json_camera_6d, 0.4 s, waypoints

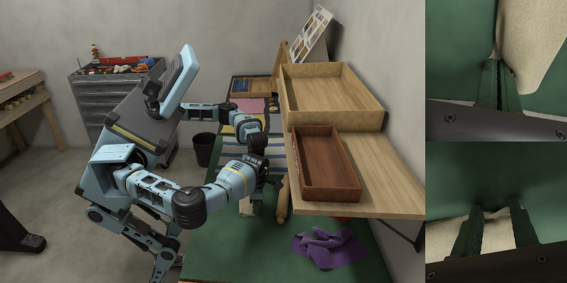R 171 261 1129, 7 85 52, -14 52 -84, 30. L 184 172 1273, 2 84 54, -99 -7 15, 2. Base. Camera 833, -8 -85 -52
{"right": {"position": [0.171, 0.261, 1.129], "rotation": [0.987, 0.011, -0.161, -0.142, 0.522, -0.841], "gripper": 0.030}, "left": {"position": [0.184, 0.172, 1.273], "rotation": [-0.169, 0.531, -0.830, -0.985, -0.073, 0.154], "gripper": 0.002}, "base": [0.000, 0.000, 0.000]}

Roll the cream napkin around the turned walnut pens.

{"right": {"position": [0.172, 0.263, 1.131], "rotation": [0.987, 0.011, -0.160, -0.142, 0.522, -0.841], "gripper": 0.020}, "left": {"position": [0.184, 0.175, 1.274], "rotation": [-0.169, 0.531, -0.830, -0.985, -0.074, 0.153], "gripper": 0.001}, "base": [0.000, 0.000, 0.000]}
